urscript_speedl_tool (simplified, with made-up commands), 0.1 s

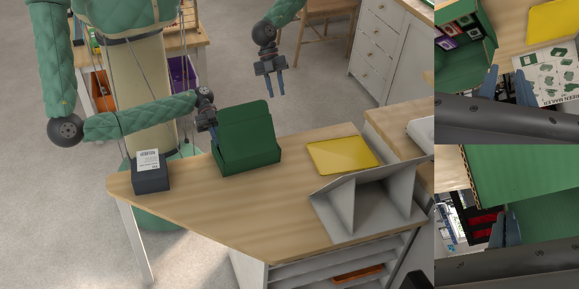R -41 973 1034, 28 26 -92, 96 -2 28, 2. L 168 849 1143, 19 79 -58, 94 -32 -13, 27. Camera 1068, -3 69 72, 100 5 0

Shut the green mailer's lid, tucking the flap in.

right: speedl(in_tool([0.000, 0.001, 0.000, 0.00, 0.00, 0.00]), a=5)
right: rq_move(254)
left: speedl(in_tool([-0.164, 0.018, -0.025, 0.46, 0.51, 1.06]), a=5)
left: rq_move(125)
